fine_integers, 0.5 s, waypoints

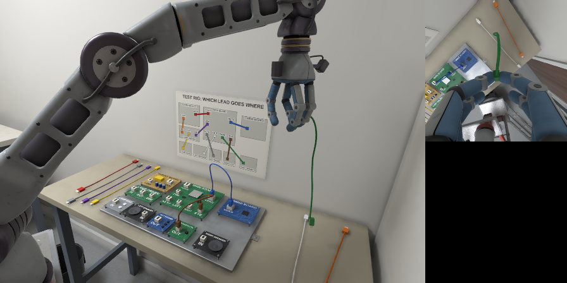R 906 -260 382, 2 -6 -100, -27 -96 5, 2, tips 18 -8 145, 18 11 145, -18 28 147, -18 -27 147. Base. Camera 435 -581 531, 57 74 -35, 80 -60 3
90645,-25984,38228,30579,-4150,358,234,1832,-759,14522,1842,1076,14485,-1842,2805,14664,-1842,-2744,14685,0,0,0

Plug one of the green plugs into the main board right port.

90449,-25488,38173,31023,-4455,-29,0,1824,2597,12060,1842,-3522,10797,-1842,2812,14659,-1842,-2767,14691,1,-1,1
